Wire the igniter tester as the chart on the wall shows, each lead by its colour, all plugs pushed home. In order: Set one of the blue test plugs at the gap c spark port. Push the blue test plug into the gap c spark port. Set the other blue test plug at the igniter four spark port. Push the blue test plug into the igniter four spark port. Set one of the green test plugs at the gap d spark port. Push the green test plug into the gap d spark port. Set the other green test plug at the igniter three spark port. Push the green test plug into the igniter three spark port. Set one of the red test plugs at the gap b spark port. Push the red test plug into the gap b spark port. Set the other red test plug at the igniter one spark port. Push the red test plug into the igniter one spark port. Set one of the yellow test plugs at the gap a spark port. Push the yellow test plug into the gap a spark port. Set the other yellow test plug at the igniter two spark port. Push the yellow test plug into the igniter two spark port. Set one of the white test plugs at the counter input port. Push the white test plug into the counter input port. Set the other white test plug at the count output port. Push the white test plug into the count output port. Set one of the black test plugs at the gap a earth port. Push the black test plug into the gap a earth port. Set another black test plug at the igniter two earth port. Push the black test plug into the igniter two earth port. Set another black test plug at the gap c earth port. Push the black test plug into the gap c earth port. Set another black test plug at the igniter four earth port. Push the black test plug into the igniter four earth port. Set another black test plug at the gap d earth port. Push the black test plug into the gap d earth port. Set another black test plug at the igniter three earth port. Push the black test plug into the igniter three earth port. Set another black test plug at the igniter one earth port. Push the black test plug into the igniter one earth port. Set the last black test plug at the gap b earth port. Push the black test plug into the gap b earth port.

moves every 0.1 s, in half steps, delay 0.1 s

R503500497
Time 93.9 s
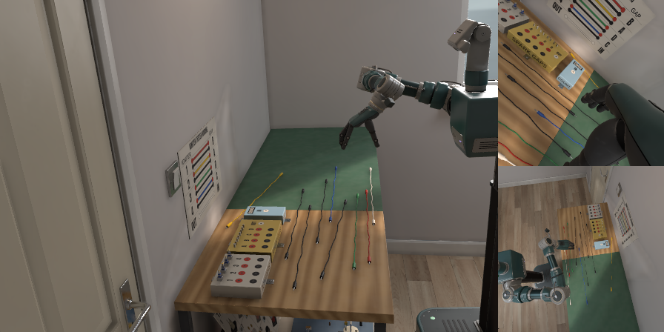C520 R585635667500600499401500510096t515488623i521606624m504606625r487607622l472604602e615594748

Rm500498500
Ri498500500m500481499r500489501l500498501
Ri496500500m500456485r500458494l502476507
Ri495500500m502445462r502437467l506446496
Rm502458456r503449447l507439468
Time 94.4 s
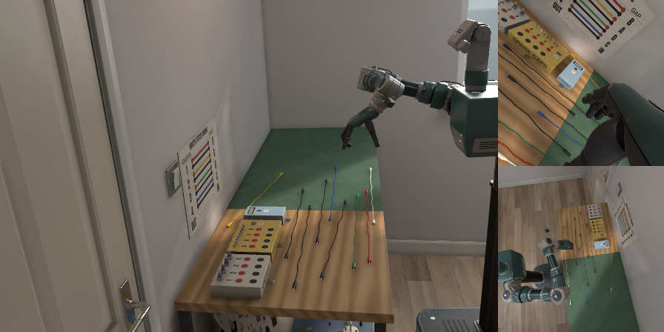C520 R585635667500600499401500510081t515488623i517606624m504562610r488563614l474578609e615594748

Ri498500500m502482468r502476456l505460455
Rr501496479l501489465
Rm500499494l500501483
Ri500499500m500500496r500501495
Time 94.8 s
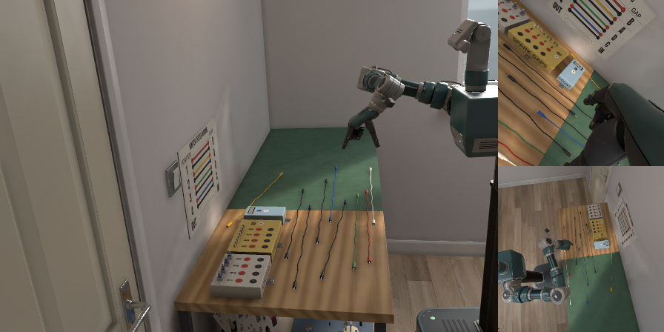C520 R585635667500600499401500510072t515488623i516605624m506544577r490539570l478539562e615594748

R501498508t500506501i500494501l501500496
R501498521t500511501i500489501
R500500523t500512501i499485498r500500499
Rt500511499i499486492
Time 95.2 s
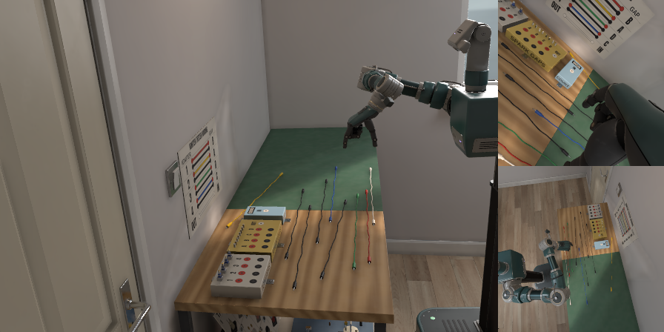C520 R585635671500600499401500510056t515498624i515593625m506544575r490540566l479539559e616595751

R502500499t500511494i500487485
Rt500513485i501489485
Rt501511484i502490491
Rt501508488i502490497
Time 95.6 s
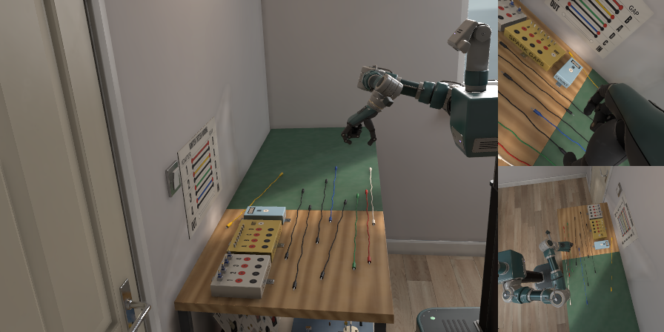C520 R585635671500600499401500510030t516515610i516575608m506544575r490540566l479539559e616595751

Rt501510495i501490500
R503498497t501510498i501495500
Rt501511499i500495499
Rt500501499i501496498m500500499
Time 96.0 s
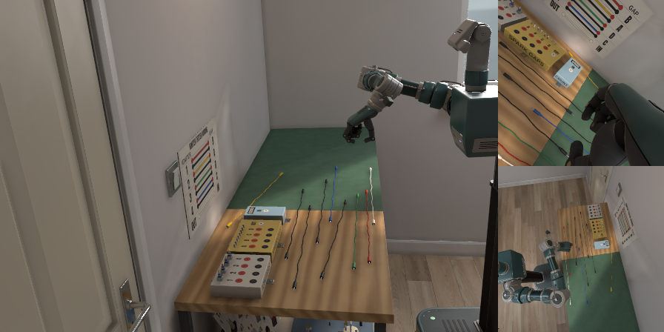C520 R585635671500600499401500510014t517526606i517567608m506544575r490540566l479539559e616595751

R504500499t500508497i502487494m500500497r500500497l500500498
Rt500497500i500498500m500499500r500499500l500500501
Rt500501501m500500501r500500501l500500501
Rt500500501i499502502r500500501l500500501
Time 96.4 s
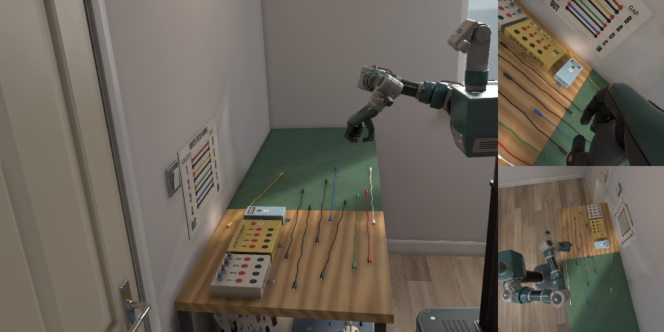C520 R585635671500600499401500510011t517527606i518562606m506543574r490540566l479539559e616595751

R501492497t501511496i502491496m500500498r500501498l500500498e500494500
R501480497t501502500i500501501m500500501r500501500l501500500e500482500
R503464497t500499501m500500501r500500501l500500501e500468500
R503454497l500500501e500458500
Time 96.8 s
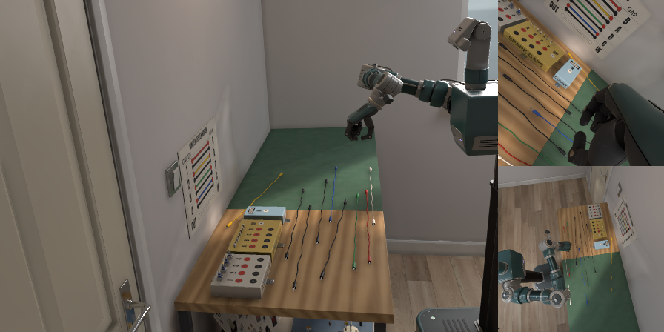C520 R585631671500600499401500510006t518531605i518562607m506543574r490541566l479539559e616591751

R503444497e500452500
R503446497e500452500
R501450497e500452500
R501454497e500454500
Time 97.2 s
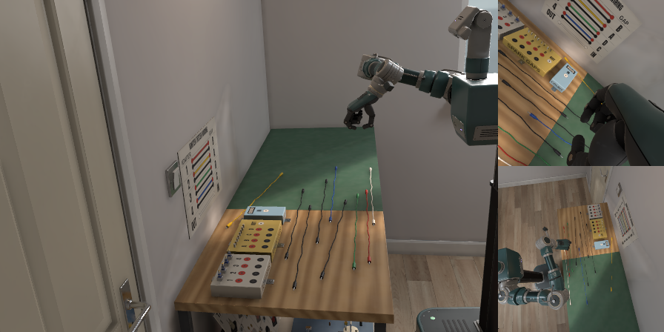C520 R585620671500600499401500510009t517529606i518564608m506543575r490540566l478539560e616581751

R501452497e500454500
R503454497e500456500
R503456497e500458500
R503460497e501460502
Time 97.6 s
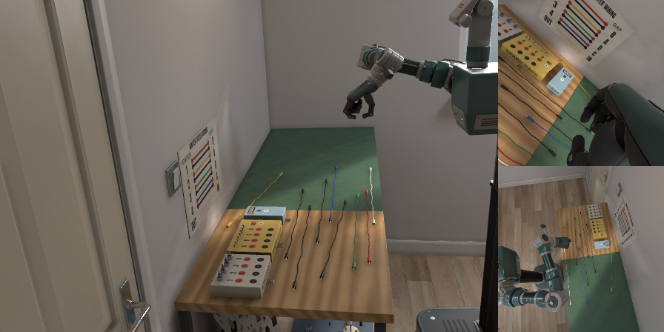C520 R585610671500600499401500510009t517529606i518564608m506543575r490540566l478539560e616571751

R501460497e501462502
R501462497e501464502
R503464497e498466501
R504462499e498462501
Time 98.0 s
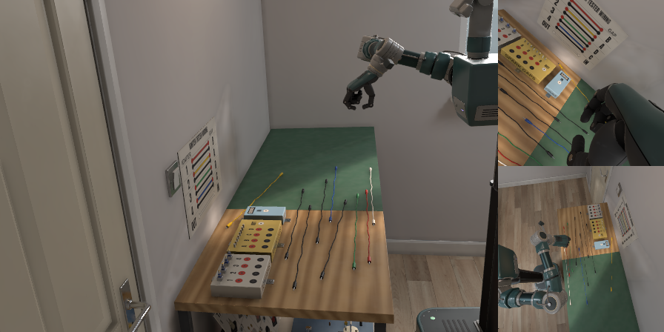C520 R585602671500600499401500510009t517529606i518564608m506543575r490540566l478539560e616563751

R503464497e499460503
R503474497e499470503
R503488497
hold
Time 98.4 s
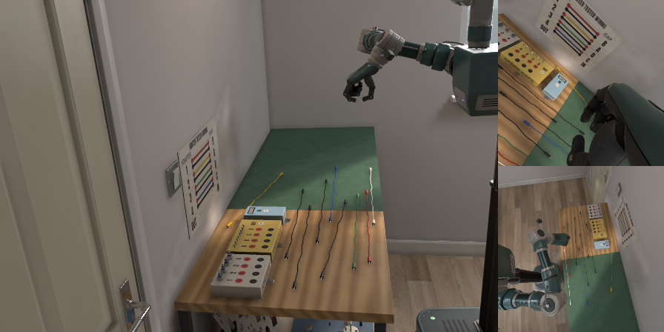C520 R586597671500600499401500510009t517529606i518564608m506543575r490540566l478539560e616557751

hold
hold
hold
hold
B505503498
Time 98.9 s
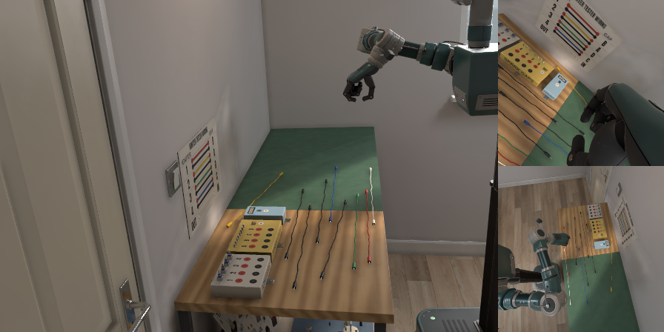C520 R585597671500600499401500510009t517529606i518564608m506543575r490540566l478539560e616557751

B514508494
B525515489
B534521485
B542525482
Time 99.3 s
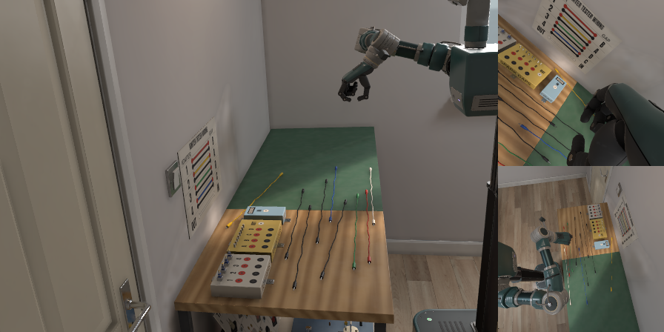C520 R577597670499600499401499513009t517529606i518564608m506543575r490540566l478539560e609557749

B546527480
B547527479
B544526480
B539523482
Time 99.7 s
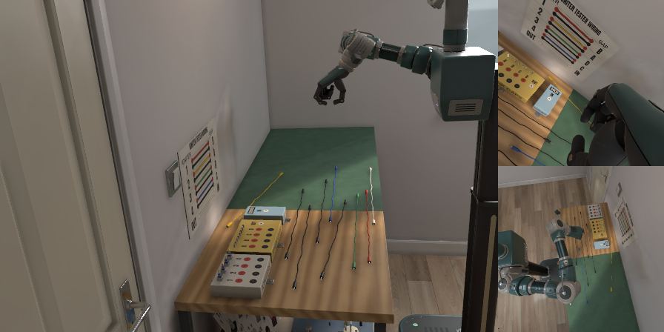C520 R555598668500600499402500519009t517529606i518564608m506543575r490540566l478539560e593557745

B531518486
B522513490
B511507495
hold
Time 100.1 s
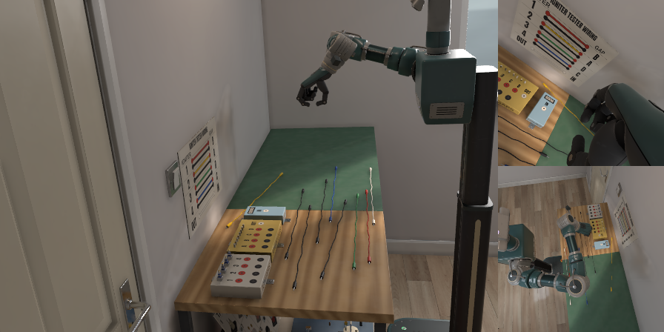C520 R544598667500600499402500522009t517529606i518564608m506543575r490540566l478539560e584557744

hold
hold
hold
hold
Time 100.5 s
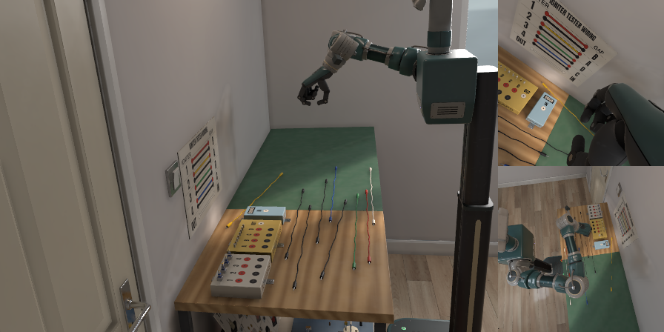C520 R546597668499600499402500522009t517529606i518564608m506543575r490540566l478539560e585557744

hold
hold
hold
hold
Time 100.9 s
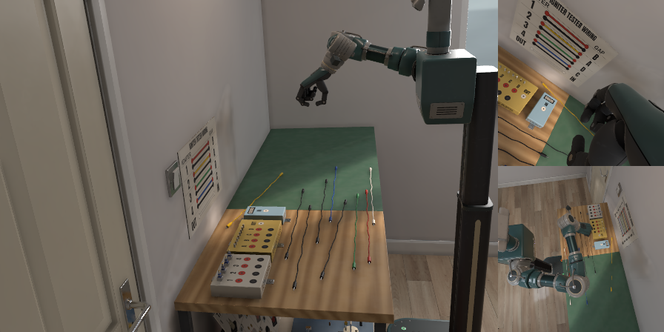C520 R545597668500600499402500522009t517529606i518564608m506543575r490540566l478539560e584557744

hold
R501500497
R498504501499504498500
R493512509494512496500
R486524520489524493500e504516516
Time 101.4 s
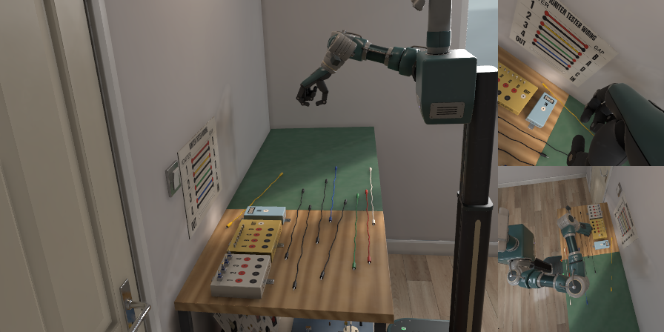C520 R544598668500600499403501524009t517529606i518564608m506543575r490540566l478539560e585558744

R478538534485538489500e504520518
R471552547482552485500e506526521
R467568561481564484500e507534525
R466580575478576482500e512538532
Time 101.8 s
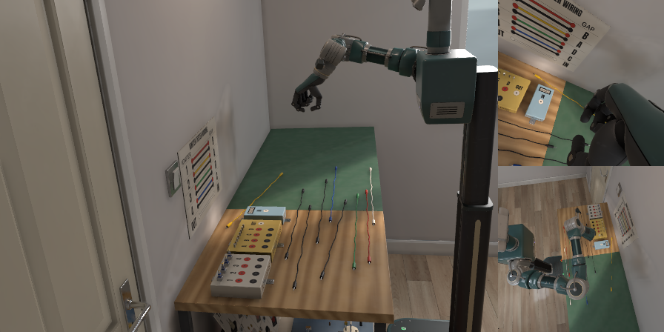C520 R538609678507598483419516556009t517529606i518564608m506543575r490540566l478539560e586563749

R468594591480586482500e515542535
R474606608482596481500e518548536
R483616621487606481500e524552540
R497624636494612483500e528548541
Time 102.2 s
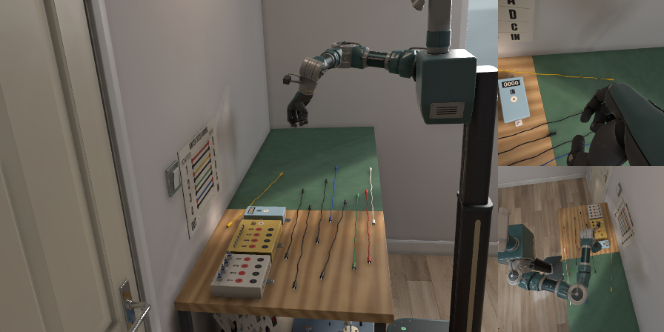C520 R533627696504594467465532588009t517529606i518564608m506543575r490540566l478539560e590573757

R515630644500616483500e529548538
R533630652507618485500e534548539
R554628657515616484500e537550537
R571620657524612485500e541548536
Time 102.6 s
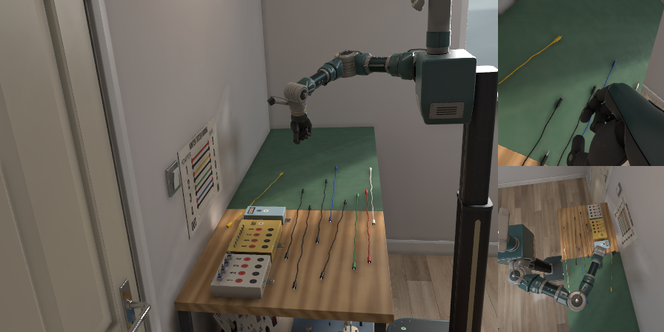C520 R538658732487595473554530579009t517529606i518564608m506543575r490540566l478539560e597583765

R588610649529608485500e540544532
R597596639533600486500e538538528
R601580629536592487500e537532525
R602564613537580486500e533528520
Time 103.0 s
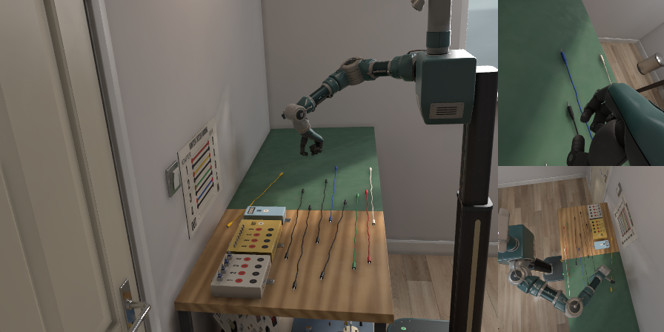C520 R557679763489599505596510525009t517529606i518564608m506543575r490540566l478539560e606591772

R598550596536570487500e527524515
R587538579532556488500
R572526561527544492500
R556518541519532495500
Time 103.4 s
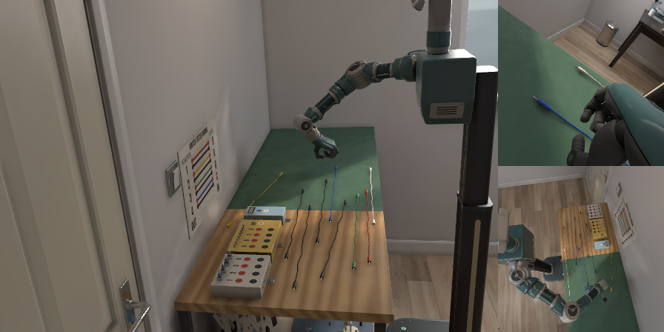C520 R574688780503596527599501487009t517529606i518564608m506543575r490540566l478539560e612595775

R534508523512520498500
R516502509506508498500
hold
hold
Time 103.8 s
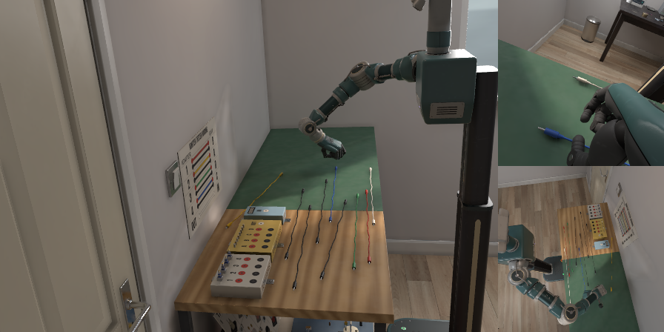C520 R581689786509594533597500475009t517529606i518564608m506543575r490540566l478539560e614596776

hold
hold
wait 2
R500498496
hold
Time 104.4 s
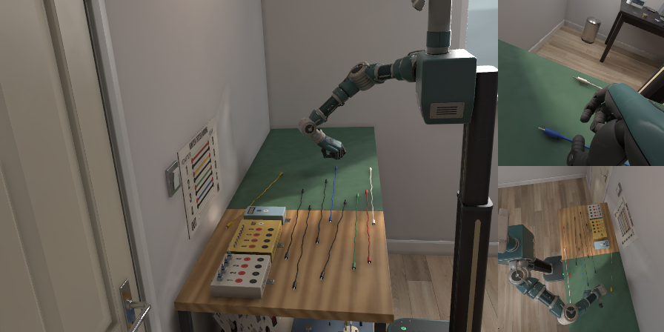C520 R581689785509594533597500475009t517529606i518564608m506543575r490540566l478539560e614596776

hold
hold
R508512510
R512528521500498500500
R516540526500496500500
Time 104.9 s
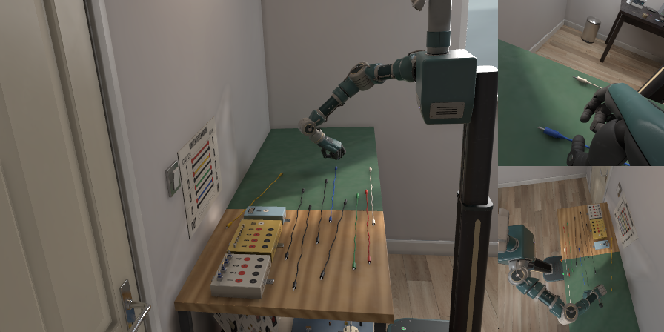C520 R582692787509594533597500476009t517529606i518564608m506543575r490540566l478539560e614597776

R514544525501496502500
R512540521
R510536515501498502500
R507532508
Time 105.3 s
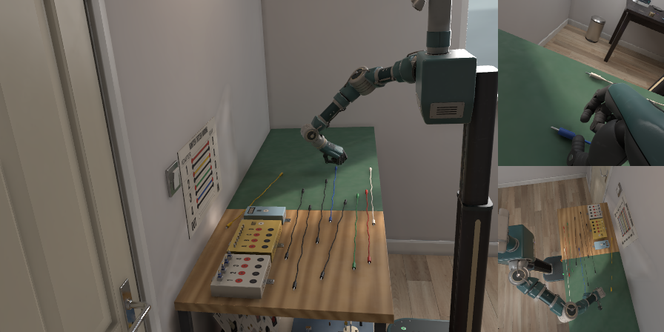C520 R584701792507594533597500477009t517529606i518564608m506543575r490540566l478539560e613602774

R507526506
R505520502
R502514499
R501506497
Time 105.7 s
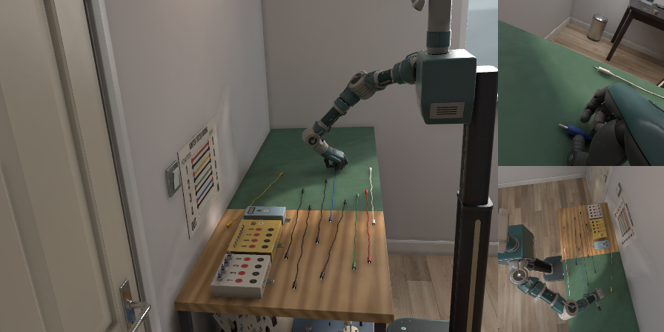C520 R584706794507594533597501478009t517529606i518564608m506543575r490540566l478539560e613606772

hold
hold
hold
R501502497
R501508497
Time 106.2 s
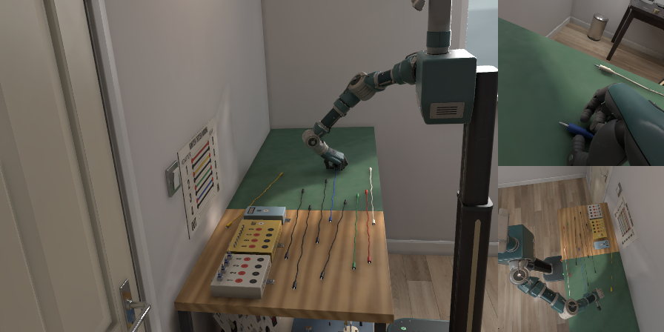C520 R584706794507594533597501478009t517529606i518564608m506543575r490540566l478539560e612606772

R503512497
R501510497
R501498497
Rt500500501i499501500
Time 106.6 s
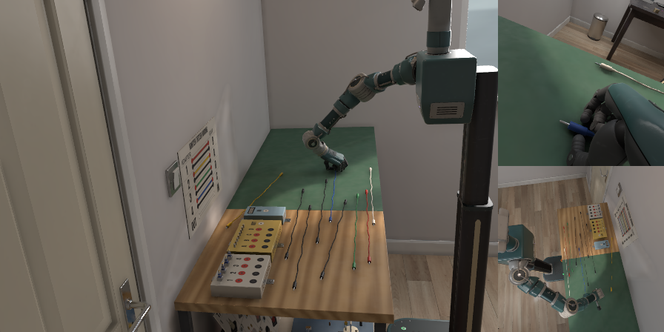C520 R584708794507594533598501478009t518529606i518564608m506543575r490540566l478539560e612607771

hold
R503498497
R503498497
hold
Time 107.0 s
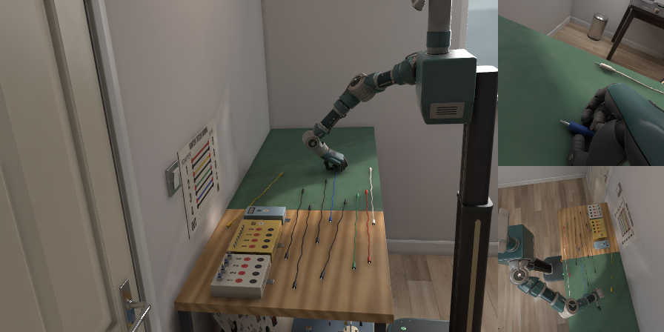C520 R584707794507594533597501478010t518530606i517565608m506543575r490540566l478539560e612607771

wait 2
R501500497t500503500i501497500
Rt500505500i501495500
hold
Ri500495500
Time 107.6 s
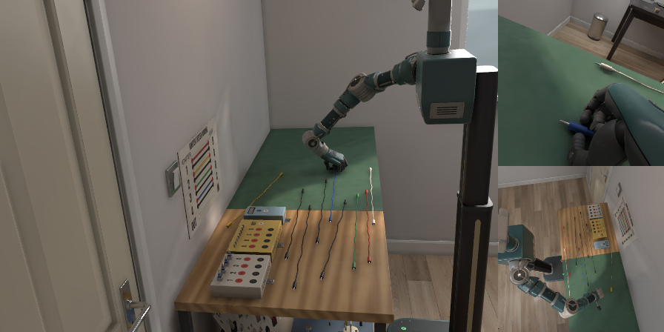C520 R584708794507594533597501478003t518534606i518561608m506543575r490540566l478539560e612607771

Ri500495500
Rt499501500i500495500
Rt500502500i501495500
Rt500500499i500499499m500500499r500500499
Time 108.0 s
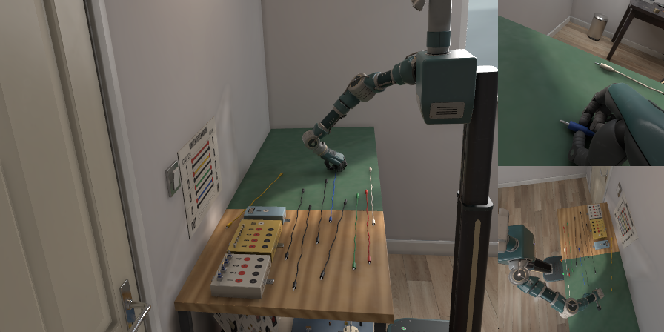C520 R584707794507594533597501478001t518534607i519556608m506543574r490540566l478539560e612607771

Rt500502498i500497498m500500497r500500497l501500498
Rt500505497i501496497
Rt500503498i500498498m500500497r500500497l501500497
Rt500502500i500498500m500500497r500500497
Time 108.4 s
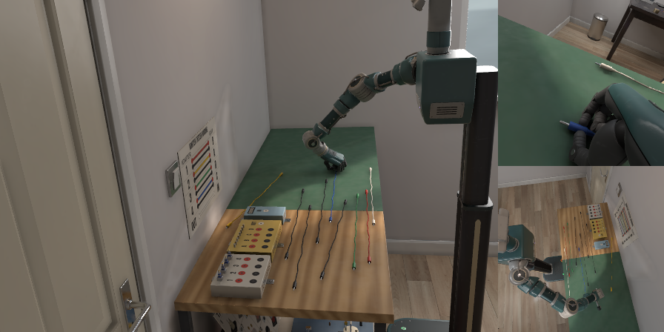C520 R584708794507594533597501478000t518535605i519556607m506544571r490540563l479539557e612607771

R503500497m500500497r500500497l500500498
Rm500500497l500501498
Rt500503499i500497499m500500497r500501498
Ri501497498r500501498l500501498
